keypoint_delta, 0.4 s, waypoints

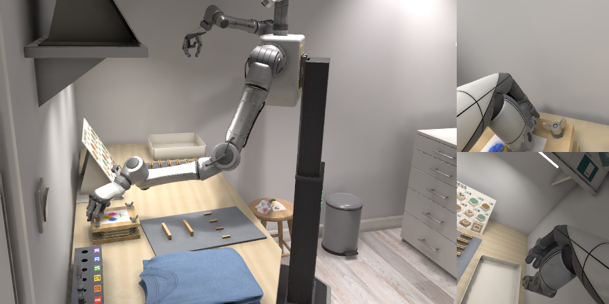R -181 220 2406, 0 100 1, -100 0 6, 22, tips 15 32 134, 26 70 136, 7 70 135, -11 43 71. L -468 711 1452, -39 91 -12, 46 31 83, 0, tips 22 -47 87, 18 -56 136, 7 -47 80, -11 -44 71. Base. Camera 772, 1 30 95, 100 -2 0

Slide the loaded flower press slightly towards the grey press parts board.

R501500500495500501504500500t500499501i500500500m500500500r500500500 L510501503500499501500499501t500500500i501510497m500500500r500500500 B500500500
